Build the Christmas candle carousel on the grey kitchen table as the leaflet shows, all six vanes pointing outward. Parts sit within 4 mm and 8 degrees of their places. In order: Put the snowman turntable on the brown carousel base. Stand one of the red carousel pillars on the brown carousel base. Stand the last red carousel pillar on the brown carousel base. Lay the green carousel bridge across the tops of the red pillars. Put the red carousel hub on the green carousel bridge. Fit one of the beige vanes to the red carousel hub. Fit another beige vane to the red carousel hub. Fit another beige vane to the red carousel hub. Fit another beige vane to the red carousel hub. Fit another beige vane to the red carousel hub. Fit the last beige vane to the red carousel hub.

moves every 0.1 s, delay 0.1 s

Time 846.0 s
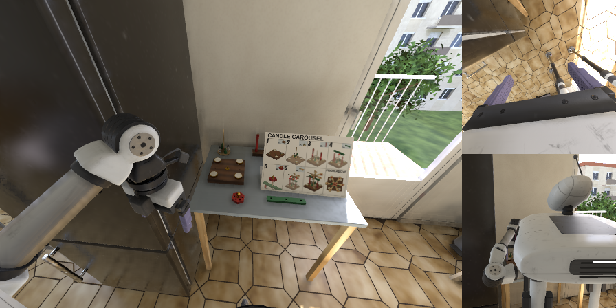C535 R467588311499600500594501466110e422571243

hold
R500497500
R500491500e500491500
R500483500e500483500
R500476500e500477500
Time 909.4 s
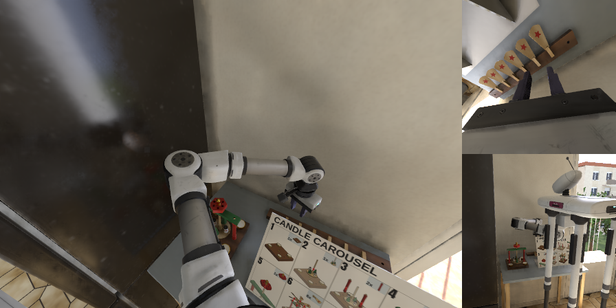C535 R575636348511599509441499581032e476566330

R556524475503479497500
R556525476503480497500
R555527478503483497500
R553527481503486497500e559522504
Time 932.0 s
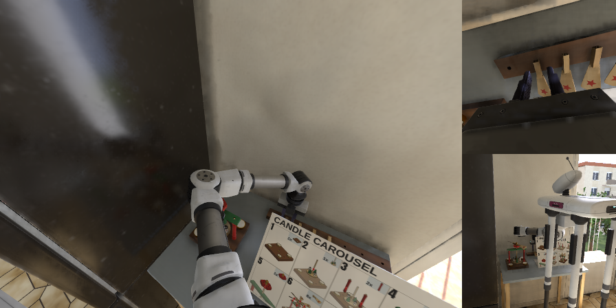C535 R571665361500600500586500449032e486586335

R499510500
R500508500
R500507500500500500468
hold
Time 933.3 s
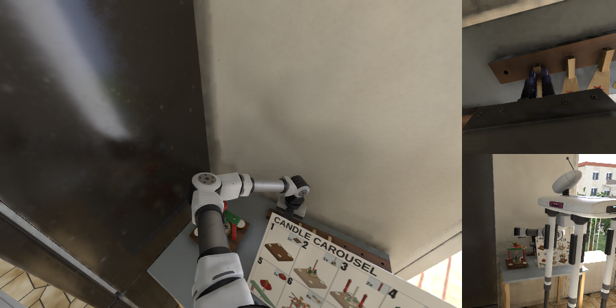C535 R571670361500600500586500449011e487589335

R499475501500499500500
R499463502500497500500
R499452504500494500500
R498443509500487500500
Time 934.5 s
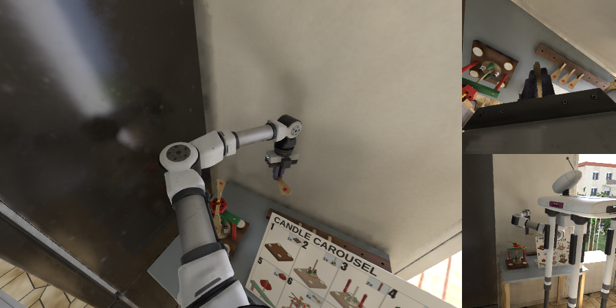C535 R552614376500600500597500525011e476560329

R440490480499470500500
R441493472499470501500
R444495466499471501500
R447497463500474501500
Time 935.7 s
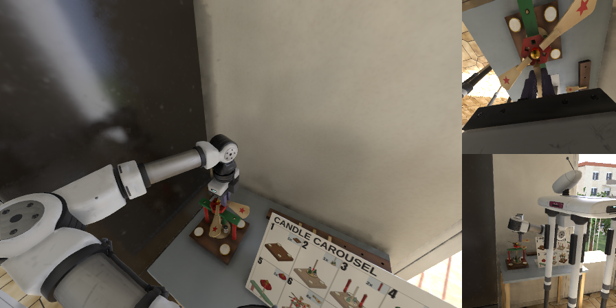C535 R502618347500600500554500584011e433556286

R500503500
hold
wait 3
R501502501
R501504501
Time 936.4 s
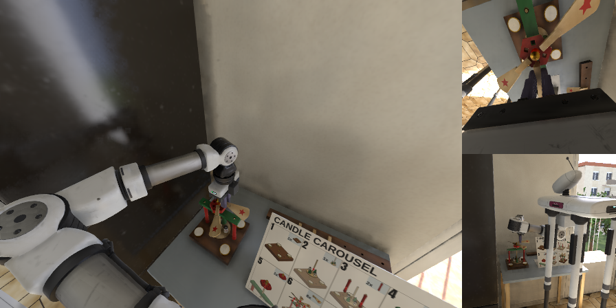C535 R502620347500600500554500584011e433557287

R500505501
R500505500
R500506500
R500506500
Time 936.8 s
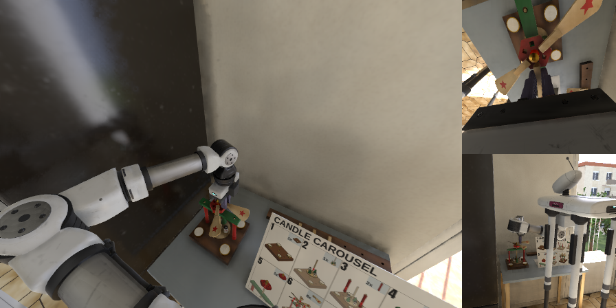C535 R502622348500600500554500584011e433558287

R500506500
R500506500
R500505500
R500504499
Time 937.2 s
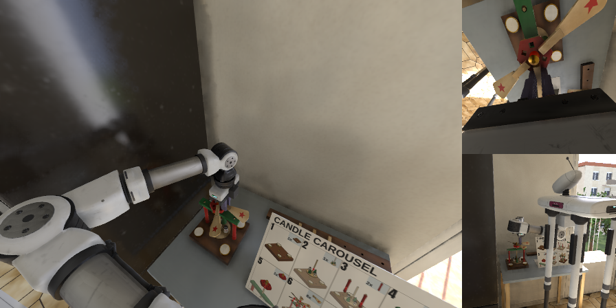C535 R502625348500600500554500584011e433559288

hold
R500501500
hold
hold
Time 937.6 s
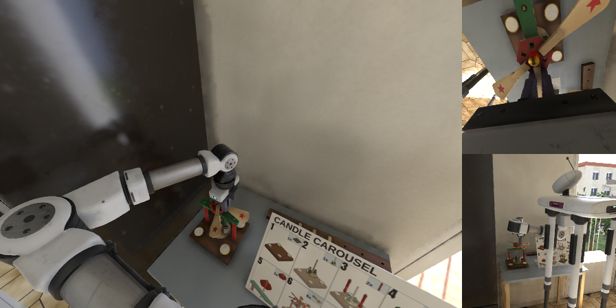C535 R502626348500600500554499584011e433560288

R500500500500501500515
R500500500500501500510
hold
hold
hold
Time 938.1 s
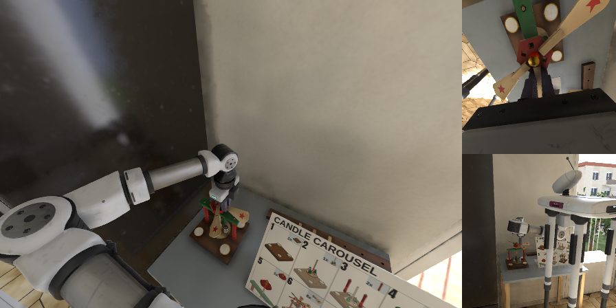C535 R502626347500600500555500583011e433560288

hold
hold
hold
hold
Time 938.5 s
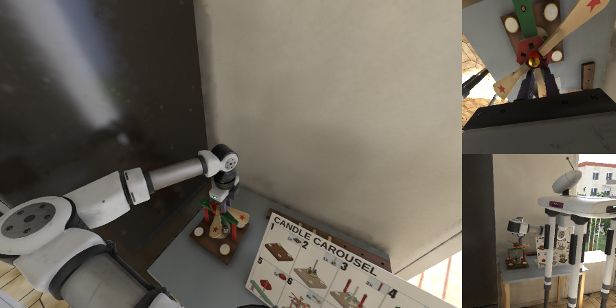C535 R502626347500600500555500583021e433560288

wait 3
R500487500500500500511
R501473500
R509467498499499500500
R519468495499498500500
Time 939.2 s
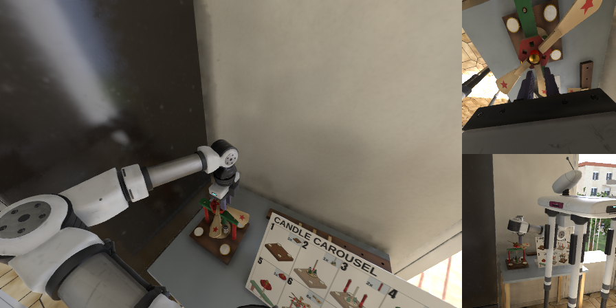C535 R502620347500600501555499583021e433557287

R532468490499494499500
R543468484499488498500
R552471479499481498500e519489524
R557476478498475497500e521495529
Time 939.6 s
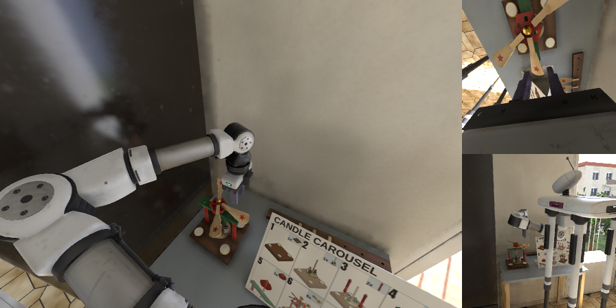C535 R515606343502600499547500589032e439548292

R560484481498472496500e525500534
R562492484499471496500e532503539
R564502490500470496500e537502540
R564511496500470496500e542505540
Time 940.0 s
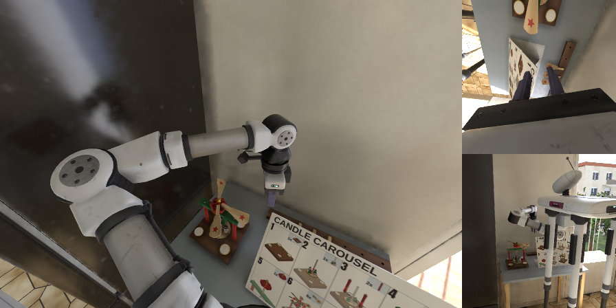C535 R541598335507600500509500600032e450548307

R562521502500470495500e545509538
R559530508501470495500e546506532
R554537512502470496500e546502527
R549542514503470496500e545504523
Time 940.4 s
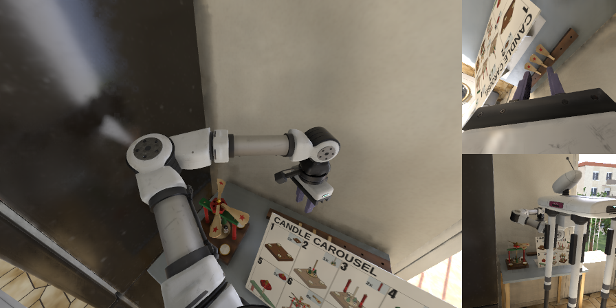C535 R567607334512599504465500594032e469549323

R543547516503470496500
R538551517503471497500
R532556516504474497500
R526559514504478497500
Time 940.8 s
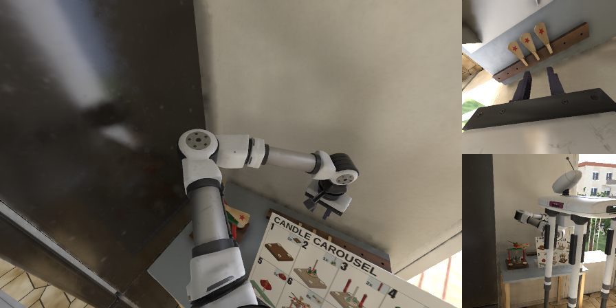C535 R587626340513598513429500570032e489553332

R518558511503485498500
R512555508502492498500
R506548505502497499500
R502540503
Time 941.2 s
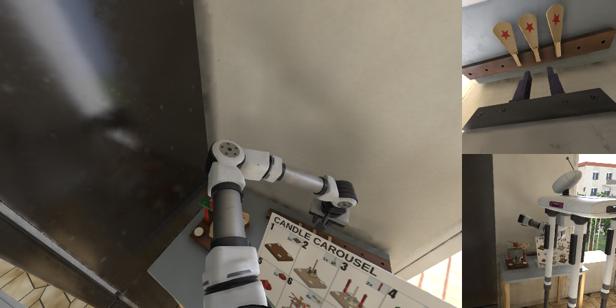C535 R596650345512597520414500551032e502564337

R500528502
R499518501
R499509501
hold
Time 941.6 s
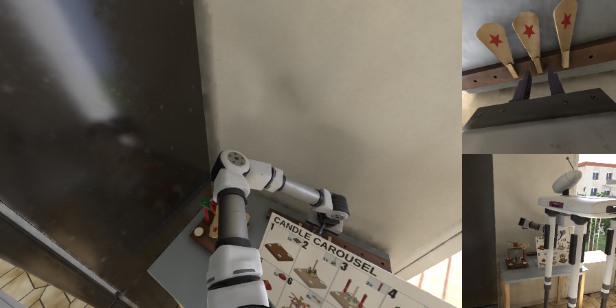C535 R597663345512597521414500551032e505572338

hold
hold
hold
R500507500
R500513500
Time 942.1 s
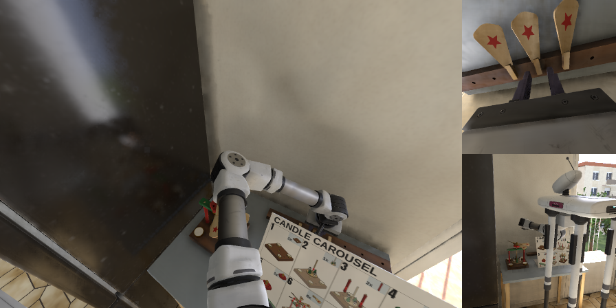C535 R597664346512597521414500551032e505572338

R501514500
R501510500
R500508500
R500506500500500500468
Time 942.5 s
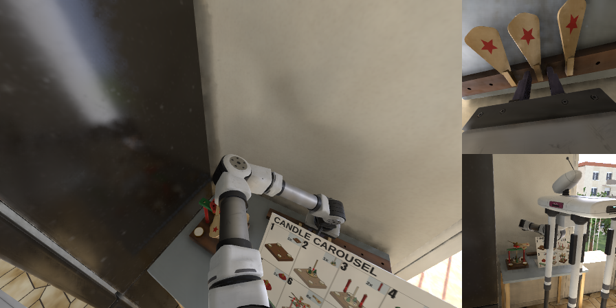C535 R597669346512597521414500551032e506575339

R500504500
hold
hold
hold
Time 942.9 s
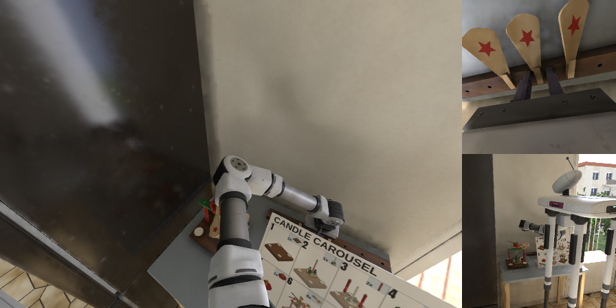C535 R597671346512597521414500551022e507576339

hold
hold
hold
R500494500
R500487500
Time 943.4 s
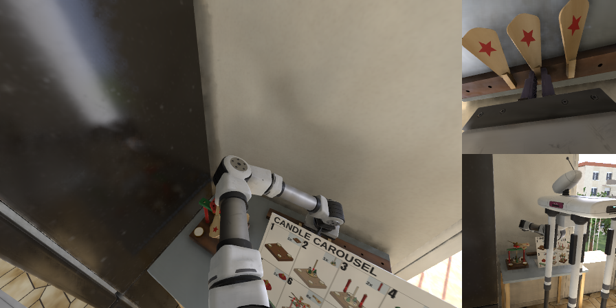C535 R597671346512597521414500551011e507576339

R500479500
R499473501
R497462504500502500500
R494451507500505500500
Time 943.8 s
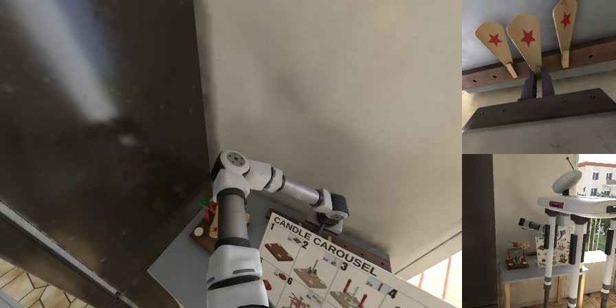C535 R596661346512597521414500551011e505572338

R487443511500511500500
R480441515500517500500
R471445519499523500500
R462450521499527500500
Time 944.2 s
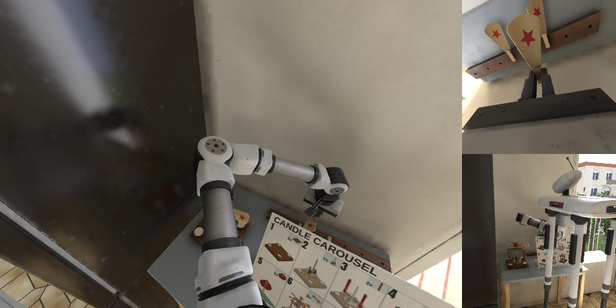C535 R590636351516597519426499567011e494559335

R454457520500528499500
R448464517500528499500
R442471513500528500500
R438476510500529500500
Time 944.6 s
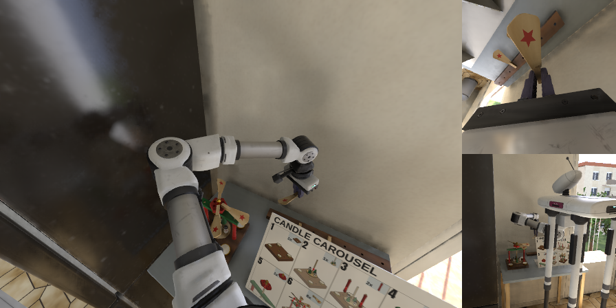C535 R569618359523597510459500591011e472554326

R436481505500529500500
R435484501499528500500
R434487498499528501500
R433489495500529501500
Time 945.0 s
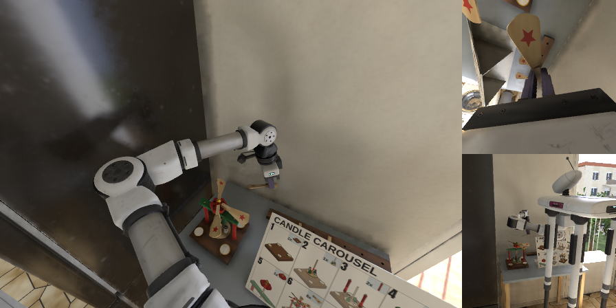C535 R541610361525597500500500600011e452559313

R432491493500529500500
R432494492500527500500
R433497493500524501500
R436500494499519501500
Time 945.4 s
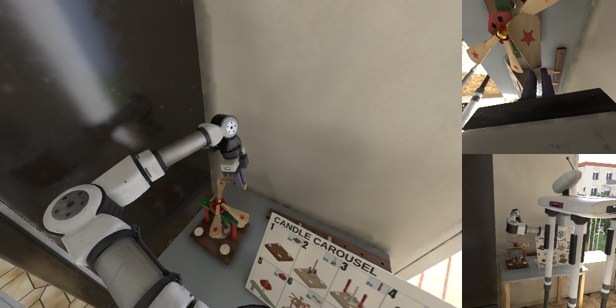C535 R512606358523597491540499591011e438564299

R444506496499512501500
R454514499500507501500
R470523501
R483528501
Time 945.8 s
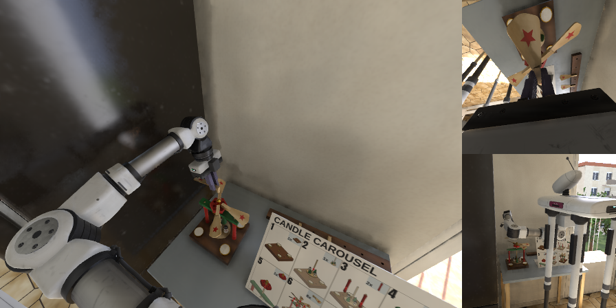C535 R490610357521597487555499584011e431569289

R493525501
R498518501
R500509500500500500500
hold
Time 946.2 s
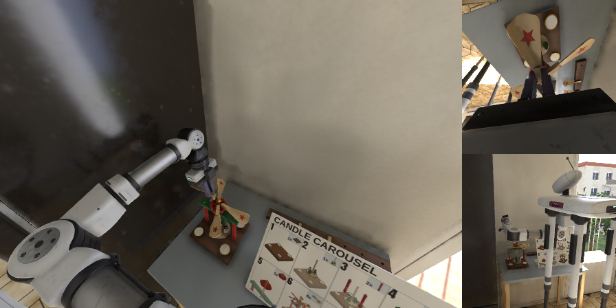C535 R487619357520597487555500583011e430574287

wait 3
R500501500
R501502499500499500500
R501504498
R500505499
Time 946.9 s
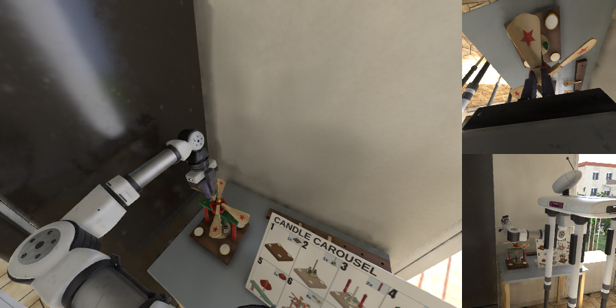C535 R487619357520597487555500584011e430575286

R500505500
R500505500
R500506500
R500506500
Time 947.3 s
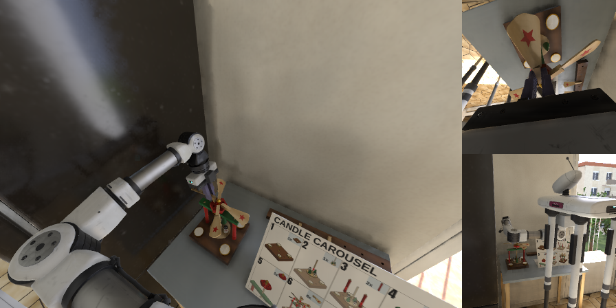C535 R487622357520597487554500584011e430576286

R501506500
R501506500
R500506500
R500504500
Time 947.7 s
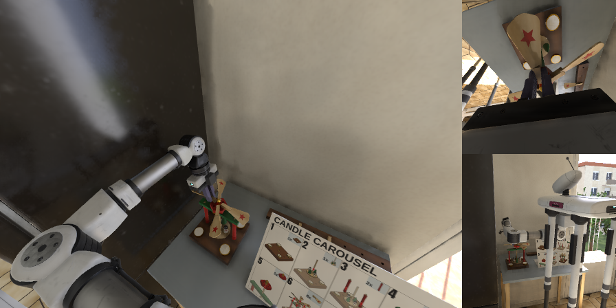C535 R488624357520597487554500584011e430578286

hold
hold
R500500500500500500514
R500500500500500500510
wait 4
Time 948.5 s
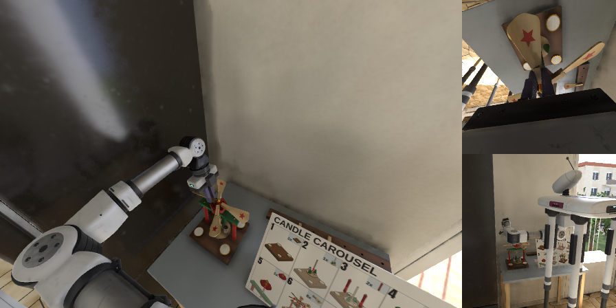C535 R488625357520597487554500584011e430578286

hold
hold
hold
hold
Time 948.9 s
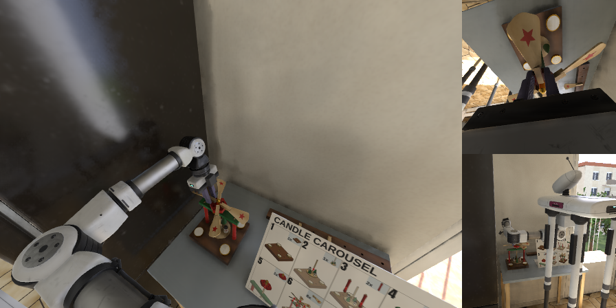C535 R488625357520597487554500584021e430578286

hold
R500487500500500500511
R501474500
R508472501
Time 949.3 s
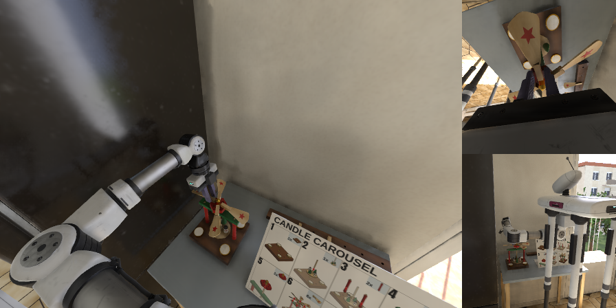C535 R488622357520597487554500584021e430577286

R519476503500502500500
R535482506500507501500
R548488508501512502500
R558496510502520502500
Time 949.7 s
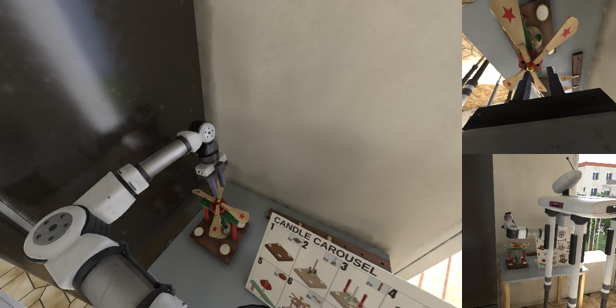C535 R499612358518597486560500580032e433571292

R562502511503527503500
R563509511504531503500
R562515509505532502500
R561521507505532501500
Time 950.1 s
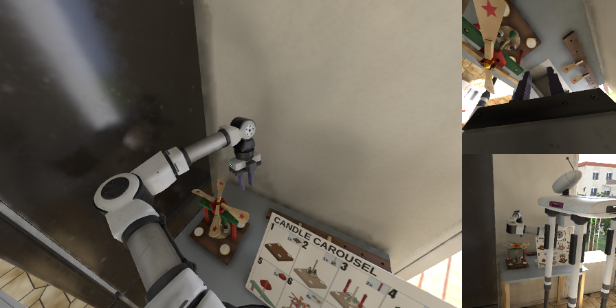C535 R525614363508599485587500550032e448569312

R560526505505532501500
R558531502505532501500
R555535499505532500500
R552539495505532499500
